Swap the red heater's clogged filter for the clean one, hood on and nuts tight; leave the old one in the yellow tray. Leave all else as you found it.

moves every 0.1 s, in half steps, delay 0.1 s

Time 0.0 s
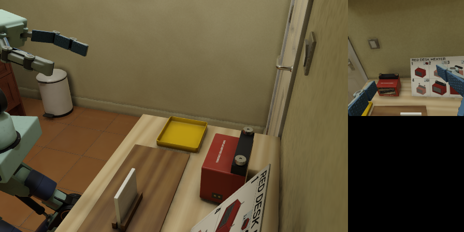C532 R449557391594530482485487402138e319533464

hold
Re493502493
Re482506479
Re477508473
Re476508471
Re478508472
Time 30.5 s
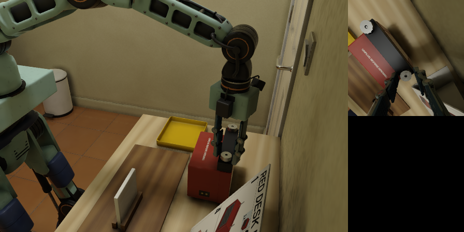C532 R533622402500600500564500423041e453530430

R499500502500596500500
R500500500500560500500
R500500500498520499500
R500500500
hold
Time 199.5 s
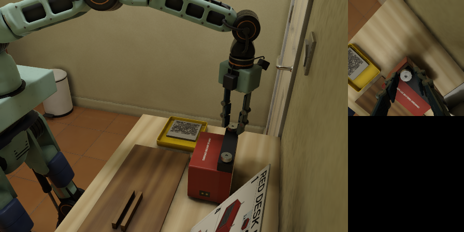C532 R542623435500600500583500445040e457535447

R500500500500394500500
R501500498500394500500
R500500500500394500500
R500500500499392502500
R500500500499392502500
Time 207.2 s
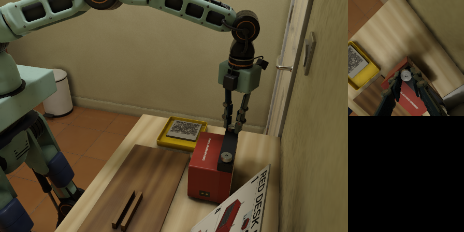C532 R542623435500600501573500432024e457535447

hold
hold
hold
R500498500
R500482500
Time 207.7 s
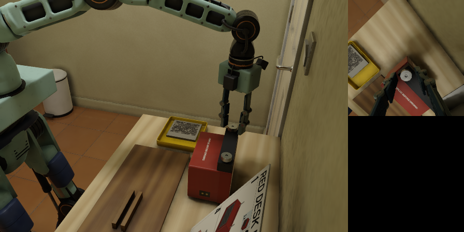C532 R542623435500600501574500432046e457535447

R498460499498500499524
R496446500498500492500
R492448502498500485500
R490452501499500476500
R488458500499500468500
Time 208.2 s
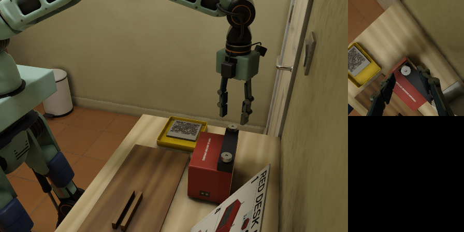C532 R541611436509600500573493433070e449518450

R484460499498500466500
R482460503496500465500
R485462502498500466500
R485464502497500467500
R487466499497500470500
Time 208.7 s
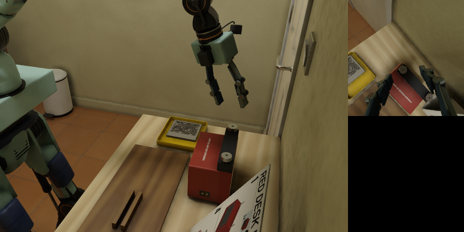C532 R538601436538592498568470433070e433499452

R487468501498500473500
R488474500498502477500
R490478501498500480500
R494484501500500486500
R495488497499500490500
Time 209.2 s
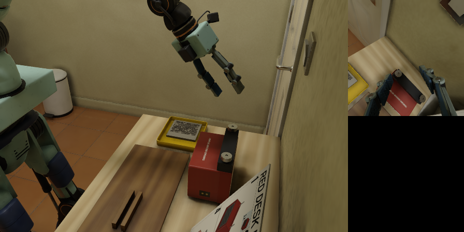C532 R534593436561579496557452434070e419488450

R497494501499500494500
hold
hold
hold
hold
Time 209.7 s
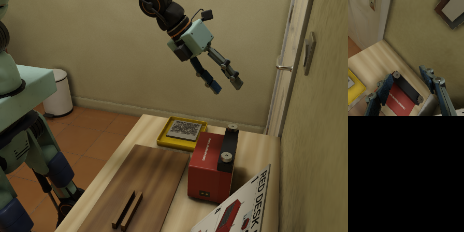C532 R533592436564577495555449434070e418487449

hold
hold
hold
hold
hold
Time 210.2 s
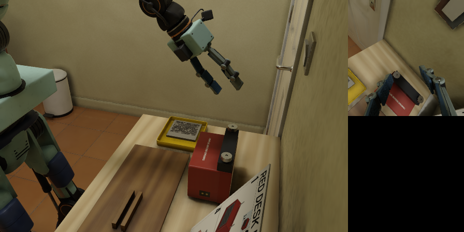C532 R533592436564577495556450434070e418487449

hold
hold
hold
hold
hold
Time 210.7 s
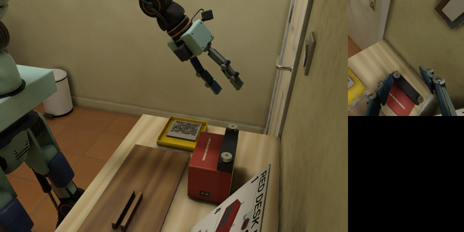C532 R533592436564577495556450434070e418487449

done
